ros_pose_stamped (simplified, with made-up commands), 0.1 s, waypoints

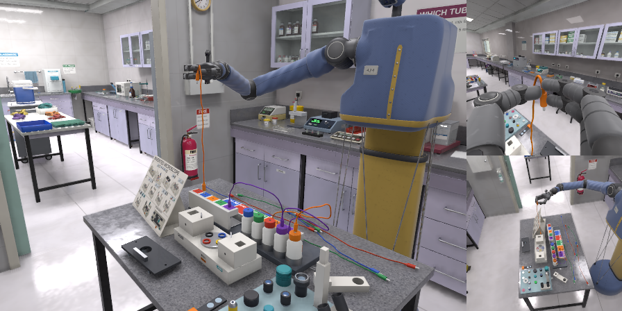R 847 -439 664, 85 52 0, 52 -85 0, 2, tips 0 -15 159, 15 5 160, -15 14 162. Base. Camera 1669 499 690, -71 -65 -27, -68 74 -1
pose: {position: {x: 0.8474, y: -0.4389, z: 0.6644}, orientation: {x: -0.683, y: -0.190, z: -0.679, w: 0.192}}
gripper: {position: 0.0024}
thumb: {thumb_x: 0.0000, thumb_y: -0.0154, thumb_z: 0.1586}
index: {index_x: 0.0152, index_y: 0.0047, index_z: 0.1603}
middle: {middle_x: -0.0152, middle_y: 0.0143, middle_z: 0.1618}
base: {forward: 0.0000, left: 0.0000, turn_left: 0.000}

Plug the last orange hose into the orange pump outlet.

pose: {position: {x: 0.8481, y: -0.4388, z: 0.6641}, orientation: {x: -0.684, y: -0.185, z: -0.680, w: 0.191}}
gripper: {position: 0.0000}
thumb: {thumb_x: 0.0000, thumb_y: -0.0112, thumb_z: 0.1570}
index: {index_x: 0.0152, index_y: 0.0004, index_z: 0.1577}
middle: {middle_x: -0.0152, middle_y: 0.0083, middle_z: 0.1586}
base: {forward: -0.0001, left: 0.0000, turn_left: 0.000}
